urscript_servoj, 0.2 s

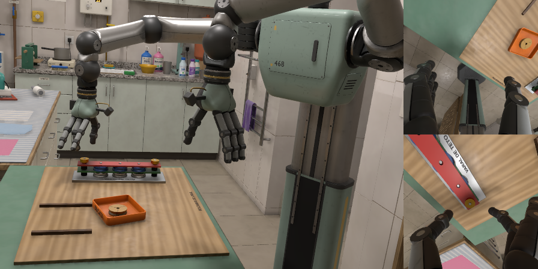R joints 87 62 -99 79 -78 0 80, 540 -483 131, 0 0 -100, 89 46 0, 69, tips 0 -44 145, 23 102 130, 0 42 147, -23 99 132. L joints 117 14 -119 95 -66 24 -101, 542 62 262, 0 0 -100, 0 -100 0, 126, tips 0 76 145, 23 -74 147, 0 -74 147, -23 -74 147. Torso joints 879. Base. Camera 1247 709 527, -70 -67 -24, -71 70 9
servoj([1.5189, 1.0808, -1.7201, 1.3715, -1.3683, 0.0053, 1.3890]) # right
rq_move(116) # right
set_thumb([0.000, -0.044, 0.145]) # right
set_index([0.023, 0.102, 0.130]) # right
set_middle([0.000, 0.042, 0.147]) # right
set_ring([-0.023, 0.099, 0.132]) # right
servoj([2.0468, 0.2524, -2.0746, 1.6591, -1.1568, 0.4237, -1.7635]) # left
rq_move(0) # left
set_thumb([0.000, 0.076, 0.145]) # left
set_index([0.023, -0.074, 0.147]) # left
set_middle([0.000, -0.074, 0.147]) # left
set_ring([-0.023, -0.074, 0.147]) # left
set_torso([0.879])
set_base([0.000, 0.000, 0.0000])

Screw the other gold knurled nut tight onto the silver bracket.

servoj([1.7603, 1.0802, -1.9480, 1.5137, -1.3607, 0.0939, 1.1786]) # right
rq_move(72) # right
set_thumb([0.000, -0.057, 0.145]) # right
set_middle([0.000, 0.054, 0.147]) # right
set_ring([-0.023, 0.102, 0.130]) # right
servoj([2.0462, 0.2552, -2.0712, 1.6601, -1.1603, 0.4224, -1.7650]) # left
set_base([0.000, 0.000, 0.0002])
